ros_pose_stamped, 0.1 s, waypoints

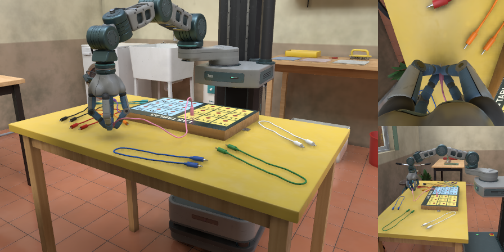R 719 -120 44, 1 0 -100, -57 82 0, 12, tips 0 -12 154, 10 0 153, 0 19 157, -17 0 156. Base. Camera 1471 548 349, -85 -44 -31, -46 89 -1
pose: {position: {x: 0.7193, y: -0.1204, z: 0.0436}, orientation: {x: -0.298, y: 0.955, z: -0.002, w: 0.003}}
gripper: {position: 0.0119}
thumb: {thumb_x: 0.0000, thumb_y: -0.0121, thumb_z: 0.1541}
index: {index_x: 0.0096, index_y: 0.0000, index_z: 0.1526}
middle: {middle_x: 0.0000, middle_y: 0.0188, middle_z: 0.1568}
ring: {ring_x: -0.0167, ring_y: 0.0000, ring_z: 0.1563}
base: {forward: 0.0000, left: 0.0000, turn_left: 0.000}

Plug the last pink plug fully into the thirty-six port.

pose: {position: {x: 0.7194, y: -0.1204, z: 0.0430}, orientation: {x: -0.293, y: 0.956, z: 0.000, w: 0.002}}
gripper: {position: 0.0000}
thumb: {thumb_x: 0.0000, thumb_y: -0.0092, thumb_z: 0.1526}
index: {index_x: 0.0042, index_y: 0.0000, index_z: 0.1497}
middle: {middle_x: 0.0000, middle_y: 0.0023, middle_z: 0.1483}
ring: {ring_x: -0.0022, ring_y: 0.0000, ring_z: 0.1488}
base: {forward: 0.0001, left: 0.0000, turn_left: 0.000}
